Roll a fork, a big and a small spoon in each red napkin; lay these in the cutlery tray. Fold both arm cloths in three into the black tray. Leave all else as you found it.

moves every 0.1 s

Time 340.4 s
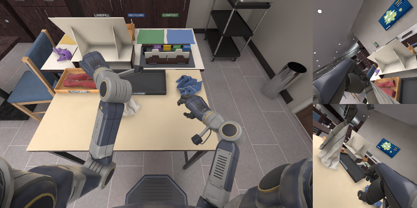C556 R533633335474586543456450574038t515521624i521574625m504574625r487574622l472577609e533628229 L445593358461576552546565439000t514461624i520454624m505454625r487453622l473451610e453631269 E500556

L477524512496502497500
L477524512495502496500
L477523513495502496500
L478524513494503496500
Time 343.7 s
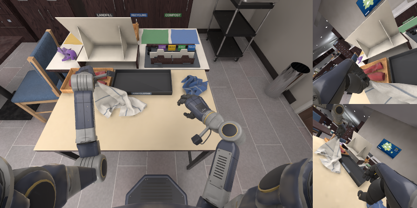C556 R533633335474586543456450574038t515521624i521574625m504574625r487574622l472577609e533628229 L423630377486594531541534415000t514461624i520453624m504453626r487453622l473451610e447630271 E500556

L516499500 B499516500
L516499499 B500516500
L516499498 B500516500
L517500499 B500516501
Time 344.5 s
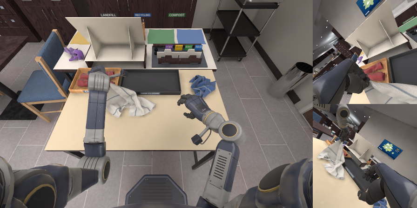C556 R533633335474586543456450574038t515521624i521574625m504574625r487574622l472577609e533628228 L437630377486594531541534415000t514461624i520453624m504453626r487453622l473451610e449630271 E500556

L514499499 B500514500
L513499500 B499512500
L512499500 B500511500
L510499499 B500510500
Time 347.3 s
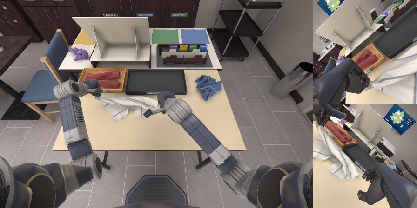C556 R508646346497599513479487597038t515521624i521573625m504574625r487574622l473576609e572629269 L420652369500600509495509401000t512460624i520454624m504452627r487453622l473451610e441629271 E500556

R468515511490509499500 L478517492494511500500
R474513508492507499500 L482514492495509501500
R483508504495505499500 L488509494496507501500
R491504501 L495504496498504500500
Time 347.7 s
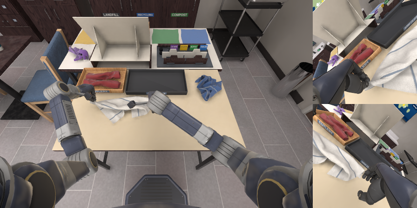C556 R498652349500600501489499599038t515521624i521573625m504574625r487574622l473576609e566623285 L413658366500600502482502402000t512460624i520454624m504451627r487453622l473451610e438628274 E500556

hold
R501500499500500501500
R501499499 L501499499500500501500
hold
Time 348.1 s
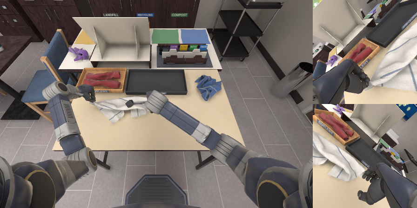C556 R496652350500600500491500600038t515521624i521573625m504574625r487574622l473576609e565623286 L412659366501600500480500402000t512460624i520454624m504451627r487453622l473451610e437627274 E500556

hold
hold
hold
R502499499 L502498499
hold
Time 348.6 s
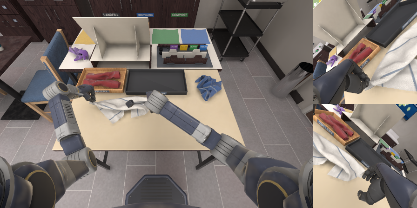C556 R496652350500600500491500600038t515521624i521573625m504574625r487574622l473576609e565623286 L413658366500600500480500402000t512460624i520454624m504451627r487453622l473451610e437627274 E500556

hold
hold
R498500499 L502497501
R494501500 L504494503
R489503501500501500500 L507490506501499500500
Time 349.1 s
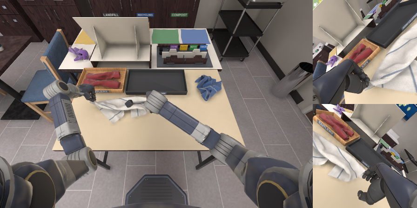C556 R495653350500600500491500600038t515521624i521573625m504574625r487574622l473576609e565623286 L413658366500600500480500402000t512460624i520454624m504451627r487453622l473451610e437627275 E500556

R483504502 L509486509502498500500
R479505502500502500500 L511483512503499499500
R478505502500502500500e484490516 L512481513503499499500
R478506503500502500500 L512481513503498500500
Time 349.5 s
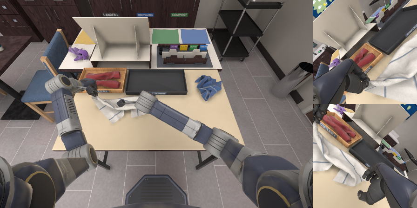C556 R488655351500600500493500600038t515521624i521573625m504574625r487574622l473576609e559620292 L417652371501600503482503402000t512460624i520454624m504451627r487453622l473451610e437626278 E500556

R478507503500502500500 L512480512503498500500
R479509502500502500500 L512480511504498499500
R481509502499502500500 L511480511504498499500
R483509503499503500500 L509481511504499500500
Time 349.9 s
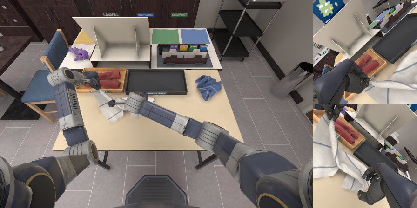C556 R477659353501600499496501600038t515521624i521573625m504574625r487574622l473576609e550616296 L422643377502600509485509402000t512460624i520454624m504451627r487453622l473451610e438625281 E500556

R485508503 L509484510504499500500
R490506501500502501500 L507488507503499499500
R495503500 L505492503502499499500
R498501500 L503495501
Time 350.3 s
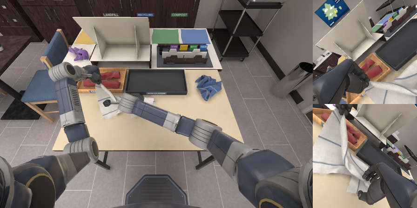C556 R472662354500600498500502600038t515521624i521573625m504574625r487574622l473576609e545614297 L425638381502599513487513402000t512460624i520454624m504451627r487453622l473451610e439624283 E500556

hold
R501499499
hold
hold
R500502496m500499500
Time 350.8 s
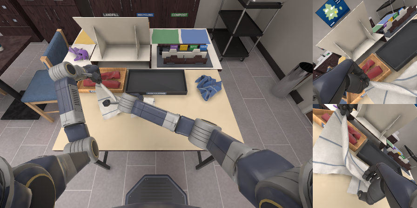C556 R471662354500600498499502600038t515521624i521573625m504574625r487574622l473576609e545614297 L425637382502599513487514402000t512460624i520454624m504451627r487453622l473451610e438623283 E500556

R499506493i500499500m499500500r500499500l500499500
R497510491501500500500t500504500i500497500m500499500
R496512490t500499500i500499500m501500500
R497513493t500504500i500498500m500498500r500494500l500494500
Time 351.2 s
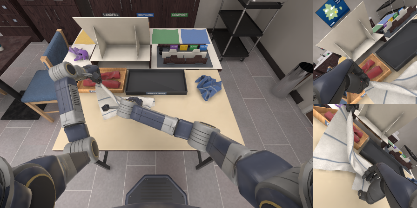C556 R470667351500600499500501600035t515522624i521571625m504573625r487573622l473575609e544616295 L425637382502599513487514402000t512460624i520454624m504451627r487453622l473451610e438623283 E500556

R498512498t500499500i500501500m500499500r500499500l500499500
R499511503r500501500l500501500
R500509505
R500508507
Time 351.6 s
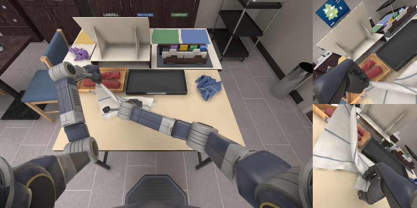C556 R469672352500600499499501600035t515521624i521572625m504572625r487572622l473574609e543616295 L425637382502599513487514402000t512460624i520454624m504451627r487453622l473451610e438623283 E500556

R501507507
R501504506
R501502504
R501501501
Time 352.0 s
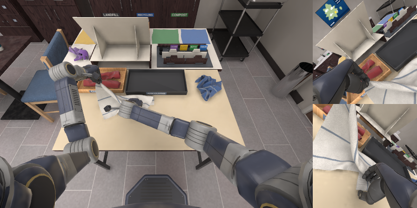C556 R469674355500600499500501600036t515521624i521572625m504572625r487572622l473574609e541615296 L425637382502599513487514402000t512460624i520454624m504451627r487453622l473451610e438623283 E500556

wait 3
R501500499m500501500
R501501499
R501502499
R501502499
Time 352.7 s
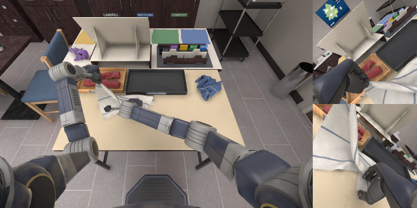C556 R469674355500600499500501600036t515521624i521571625m504572625r487572622l473574609e541615296 L425637382502599513487514402000t512460624i520454624m504451627r487453622l473451610e438623283 E500556

R501503499i500501500
Rm500500501
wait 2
Ri500502501
Rt500504500i500497500m500495500r500494500l500495500
Ri500496500
R501503499t500504500i500495500m500495500r500494500l500495500
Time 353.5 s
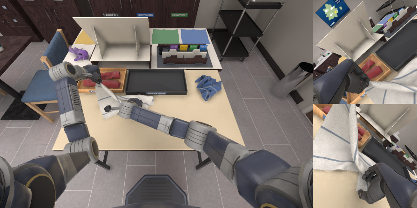C556 R469674356500600500499500600030t515524624i521569625m504568625r487568622l473571609e541615296 L425637382502599513487514402000t512460624i520454624m504451627r487453622l473451610e438623283 E500556

R501503499t500504500i500496500m500495500r500494500l500495500
R501503499i500496500m500495500r500494500l500495500
Rt500503500i500496500m500495500r500494500l500495500
R502503499t500504500i500496500m500495500r500494500l500495500
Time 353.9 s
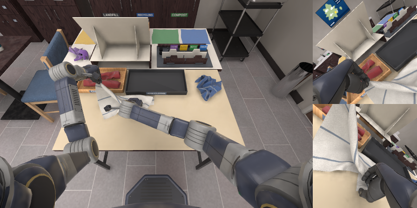C556 R469674356500600500499500600021t515528624i521564625m504562625r487561622l472565609e541614296 L425637382502599513487514402000t512460624i520454624m504451627r487453622l473451610e438623283 E500556

Rt500504500i500496500m500495500r500494500l500495500
R502504499t500504500i500496500m500495500r500494500l500494500
R502504499t500504500i500496500m500495500r500494499l500494500
R502503499t500504500i500496500m500495500r500494499l500494500
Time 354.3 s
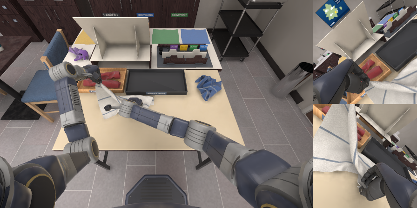C556 R469674357500600500499500600010t515532624i521559625m504556625r487553622l472557609e541614296 L425637382502599513487514402000t512460624i520454624m504451627r487453622l473451610e438623283 E500556

Rt500504500i500496500m500495500r500494500l500494500
R502504499t500505500i500496500m500495500l500494500
R502504499498500499500t500505500i500497500m500495500l501495500
Rt500505500i500497500m500495500
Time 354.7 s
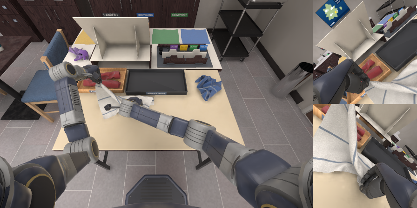C556 R469674357500600499499501600001t515536624i521554625m504551625r487547622l472551610e540614297 L425637382502599513487514402000t512460624i520454624m504451627r487453622l473451610e438623283 E500556

R502504499499500500500t500506500i500497501
R502504499t500503499i500496500m500500499
R502504499499500500500t500502499i500495499m500500499
R502504500t500509498i500497499m500497499
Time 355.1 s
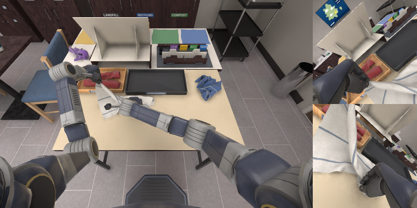C556 R468674358500600498499502600000t515536625i521551626m504550625r487547622l473549610e540613297 L425637382502599513487514402000t512460624i520454624m504451627r487453622l473451610e438623283 E500556

Rt501515496i500495498m501495499
Rt501521493i499493497m501494498
R503504500
hold
hold
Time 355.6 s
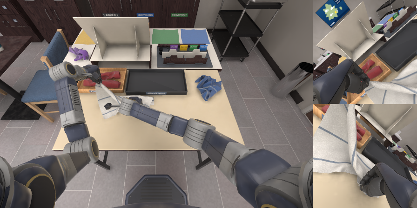C556 R469674358500600498499502600000t515538625i520551626m504548625r487547622l473549610e540613297 L425637382502599513487514402000t512460624i520454624m504451627r487453622l473451610e438623284 E500556

R504499499 L501499498
R506493499501500500500t502521492i500491496 L502499497
R509487498i500490496 L504497496
R511484496501499500500 L505495495501500501500
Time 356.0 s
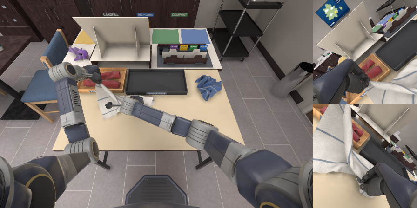C556 R471671357500600499499501600000t515542624i522553626m504546624r487547622l473549610e543614296 L426637380502599514487514402000t512460624i520454624m504451627r487453622l473451610e439624282 E500556

R513481495501498500500 L505495493
R514479496502498500500m500497498 L506495492
R517479496502499500500 L508493492
R519478496503498500500 L510491491502501500500
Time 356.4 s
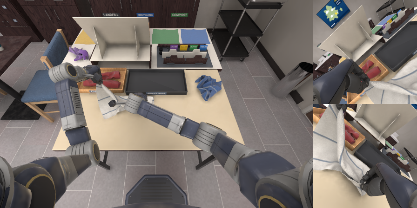C556 R477662356500600502496498600000t515542624i522553626m504545624r487547622l473549610e549617295 L428634378502599515487515402000t512460624i520454624m504451627r487453622l473451610e440625281 E500556

R522476496504498500500 L512488489503501500500
R525474496505498500500e523506492 L515486487504501499500
R527474495506497500500e524506490 L517485486504501499500
R528473496506497500500e522507488 L517484486504501499500
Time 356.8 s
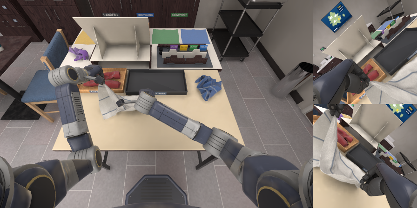C556 R488651355499600510492490599000t515542624i522553626m504545624r487547622l473549610e559620291 L434629373503598520485521403000t512460624i520454624m504452627r487453622l473451610e442627276 E500556

R527474496506497501500e520508487 L517484487504501499500
R527474496506498501500e519507486 L517485487504501499500
R527474496506498500500 L517485486504501500500
R527473496506497500500 L517484486505501500500
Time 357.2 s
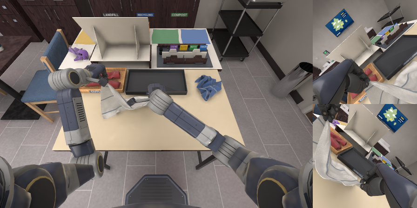C556 R498641354498598518489482598000t515542624i522553626m504545624r487547622l473549610e567623284 L441623368504597526484526405000t512460624i520454624m504452627r487453622l473451610e444629272 E500556

R526474496506497500500 L518484487505501499500
R526473497506498501500 L518484488504501499500
R526473498506498501500 L519485489504501499500
R526473499506498501500 L520485490504501499500
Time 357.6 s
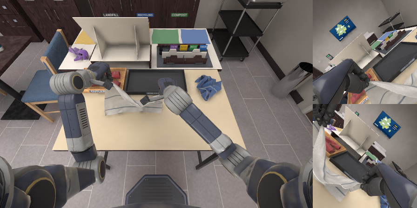C556 R511627354496596528485472595000t515542624i522553626m504545624r487547622l473549610e573626277 L450615363505594533483534407000t512460624i520454624m504452626r487453622l473451610e446630269 E500556

R525473500506498501500e512499493 L520485490504501499500
R525472500506499501500 L521485490504501499500
R525472500506499500500 L521485491504501499500
R525472500506498500500 L521485491504501499500
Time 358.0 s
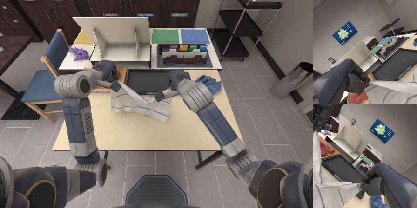C556 R520617355494593535484464592000t515542624i522553626m504545624r487547622l473549610e577626274 L458609360507592538483539409000t512461624i520454624m504452626r487453622l473451610e447631268 E500556

R526472500506498501500 L520485491504501499500
R525472500506498501500 L520485491504501499500
R523474500505499501500 L519486491504501499500
R521477500505499501500e514494500 L517488492504501499500
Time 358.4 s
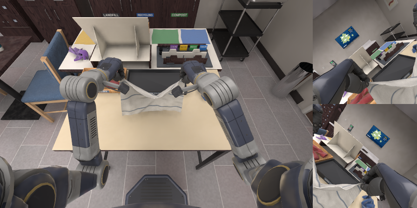C556 R532604356491590544482456588000t515542624i522553626m504545624r487547622l473549610e582625273 L467602357509589544482545412000t512460624i520455624m504452626r487453622l473451610e448631268 E500556

R515483500504499501500 L512491494
R509489499 L507494496502500500500
R504494499501500500500 L503497498
hold
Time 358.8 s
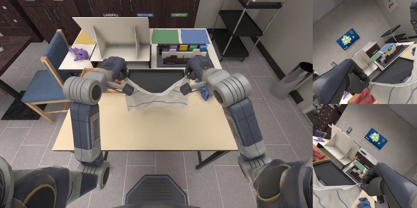C556 R535600356490588546482453586000t515542624i522553626m504545624r487547622l473549610e585623273 L470600356509588546482547414000t512460624i520455624m504452626r487453622l473451610e449631267 E500556

hold
hold
L500499499
hold
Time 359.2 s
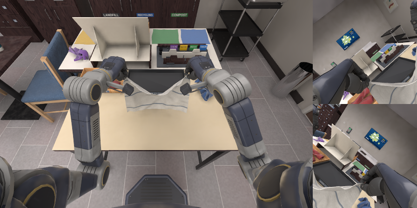C556 R536600356491588546482453586000t515542624i522553626m504545624r487547622l473549610e585623273 L470600356509588546482547414000t512460624i520455624m504452626r487453622l473451610e449631268 E500556

R499500499
hold
hold
hold
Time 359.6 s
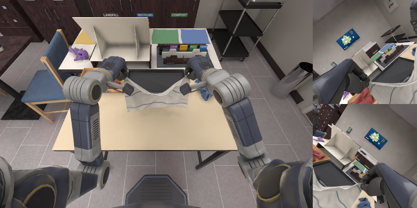C556 R535600356491588546482453586000t515542624i522553626m504545624r487547622l473549610e585623273 L470600356509588546482547414000t512460624i520455624m504452626r487453622l473451610e449631268 E500556

hold
hold
hold
hold
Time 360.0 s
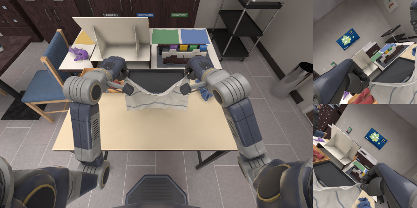C556 R535600356491588546482453586000t515542624i522553626m504545624r487547622l473549610e585623273 L470600356509588546482547414000t512460624i520455624m504452626r487453622l473451610e449631268 E500556

hold
hold
hold
hold
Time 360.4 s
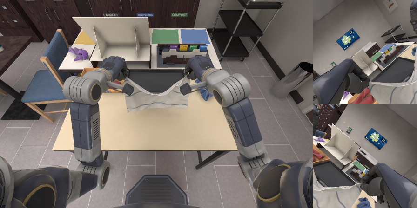C556 R535600356491588546482453586000t515542624i522553626m504545624r487547622l473549610e585623273 L470600356509588546482547414000t512460624i520455624m504452626r487453622l473451610e449631268 E500556

hold
hold
hold
hold
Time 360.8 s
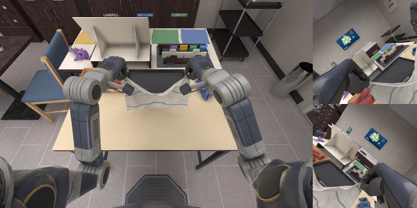C556 R535600356491588546482453586000t515542624i522553626m504545624r487547622l473549610e585623273 L470600356509588546482547414000t512460624i520455624m504452626r487453622l473451610e449631268 E500556

hold
R500500503 L499500503
R501500509 L497500508
R503501517501499500500 L495501517501500500500
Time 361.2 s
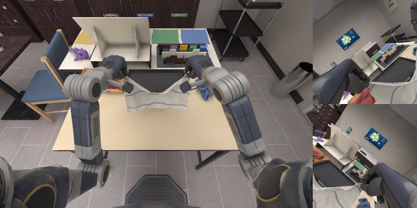C556 R536600358491588546482453586000t515542624i522553626m504545624r487547622l473549610e586623274 L470601358509588546482547414000t512460624i520455624m504452626r487453622l473451610e449631269 E500556

R505502525 L494501525
R506503529501500501500 L493501529501500499500
R506502531 L492501530
R506502531501500500500 L492502530502500500500
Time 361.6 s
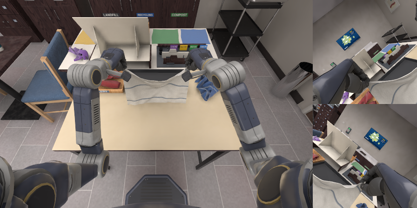C556 R538601372490588547481452586000t515542624i522553626m504545624r487547622l473549610e587619278 L466602372510588547482548414000t512460624i520455624m504452626r487453622l473451610e448628275 E500556

R506501531502500500500 L492501530
R506501529e506489513 L492501529
R506501526 L493501526502500499500
R504501519501500500500 L495501519
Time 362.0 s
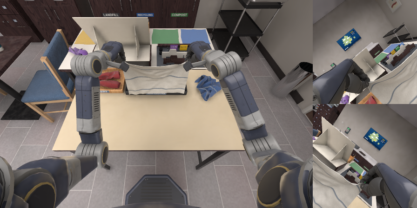C556 R541602385490587548481451585000t515542624i522553626m504545624r487547622l473549610e589615284 L463603384510587549482550415000t512461624i520455624m504452626r487453622l473451610e447625282 E500556

R502500511 L496500511
R501499504 L498498504
hold
R500500498501500500500
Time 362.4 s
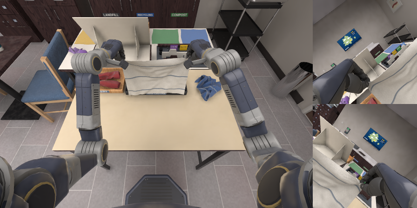C556 R541602387490587549481450585000t515542624i522553626m504545624r487547622l473549610e589614286 L463602387510586549482550415000t512461624i520455624m504452626r487453622l473451610e446624284 E500556

hold
R499500499 L500500499
R499499499
hold
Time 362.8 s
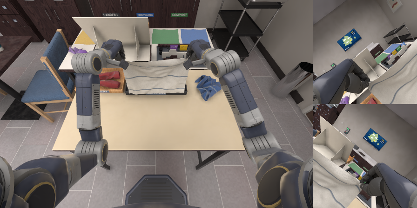C556 R541603387490587549481450584000t515542624i522553626m504545624r487547622l473549610e589614285 L463603387510586549482550415000t512461624i520455624m504452626r487453622l473451610e446624283 E500556

hold
L499500498
R499498499
L499499499
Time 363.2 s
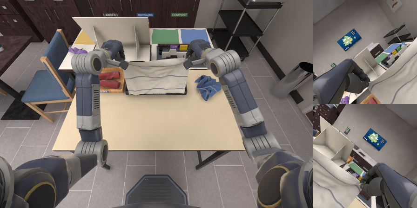C556 R541602387490586549481450584000t515542624i522553626m504545624r487547622l473549610e589614286 L463603387510586549482550415000t512461624i520455624m504452626r487453622l473451610e446624283 E500556

hold
R500500498
hold
hold
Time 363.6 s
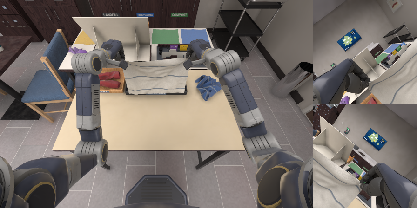C556 R541602387490587549481450584000t515542624i522553626m504545624r487547622l473549610e589614286 L463603387510586549482550415000t512461624i520455624m504452626r487453622l473451610e446624283 E500556

R500499499
hold
hold
hold
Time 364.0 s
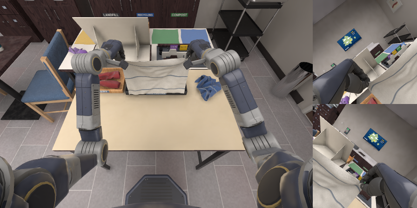C556 R541602387490587549481450584000t515542624i522553626m504545624r487547622l473549610e589614286 L463603387510586549482550415000t512461624i520455624m504452626r487453622l473451610e446624283 E500556

hold
hold
hold
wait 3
Re487508500
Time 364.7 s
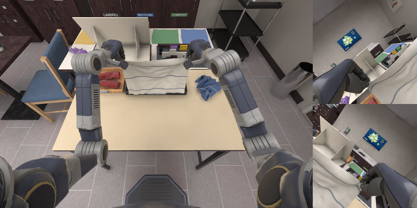C556 R541602387490587549481450584000t515542624i522553626m504545624r487547622l473549610e589614286 L463603387510586549482550415000t512461624i520455624m504452626r487453622l473451610e446624283 E500556

Re476514499
Re473514499
R499499499500500500500e474511500
Re475510500
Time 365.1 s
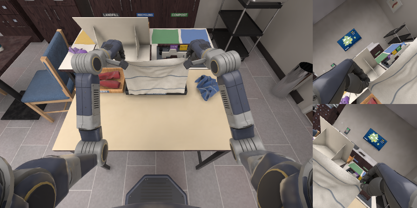C556 R541602387489587549481450585000t515542624i522553626m504545624r487547622l473549610e579620285 L463603387510586549482550415000t512461624i520455624m504452626r487453622l473451610e446624283 E500556

Re476508500
Re476507500
Re477505500
Re477504500
